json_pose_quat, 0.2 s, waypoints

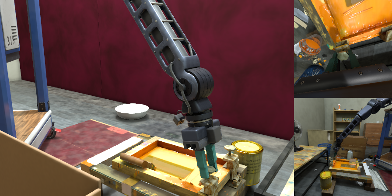R 870 -546 90, 16 -21 -96, 76 65 -1, 33. Camera 638 -1155 451, 11 96 -26, 99 -12 0
{"arm": {"position": [0.870, -0.546, 0.090], "rotation": [0.118, 0.413, 0.901, -0.060], "gripper": 0.033}}

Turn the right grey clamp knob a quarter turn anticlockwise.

{"arm": {"position": [0.869, -0.545, 0.089], "rotation": [0.128, 0.188, 0.973, -0.026], "gripper": 0.020}}
